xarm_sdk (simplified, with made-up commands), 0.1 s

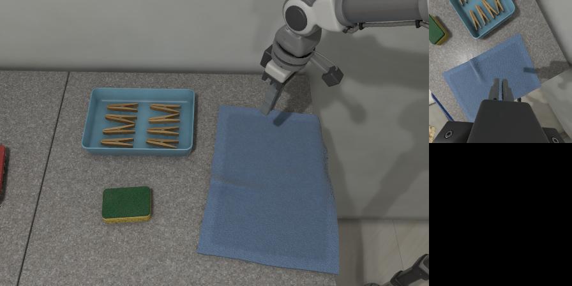R 193 -557 166, 10 -11 -99, -99 -13 -8, 6. Camera 669 -232 884, -39 -39 -83, -71 70 1
arm.set_servo_cartesian([192.7, -556.7, 166.2, -175.3, -7.2, -83.3])
arm.set_gripper_position(61)

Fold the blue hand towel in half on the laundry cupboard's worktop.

arm.set_servo_cartesian([191.8, -579.6, 147.1, -173.7, -7.4, -99.0])
arm.set_gripper_position(0)
